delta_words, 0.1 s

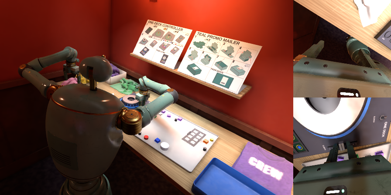R 45 766 1211, 0 100 0, 68 0 73, 27. L -480 627 1256, -1 100 0, 91 1 -42, 110. Base. Camera 826, 5 49 87, 99 -11 0

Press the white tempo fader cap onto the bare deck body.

R right 0 open 1 L right 0 B500500500
